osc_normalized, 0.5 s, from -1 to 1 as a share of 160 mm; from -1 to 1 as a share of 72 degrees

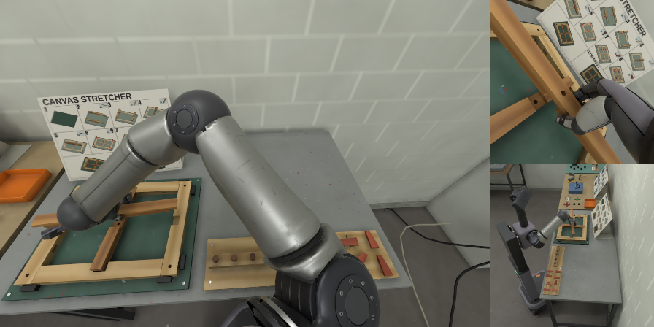R 542 20 84, 3 3 -100, 89 -45 1, 24, tips 14 21 104, 16 58 105, 4 57 105, -11 56 102. Base. Head -43 48. Camera 109 -54 586, 49 -46 -74, -68 -73 0

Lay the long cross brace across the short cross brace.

[-0.041, -0.120, 0.000, -0.013, 0.005, 0.329, 0.78, -0.004, -0.003, 0.006, 0.000, 0.000, 0.000, -0.001, -0.006, -0.004, 0.000, 0.000, 0.000, 0.000, 0.000, 0.000, 0.000, 0.000]
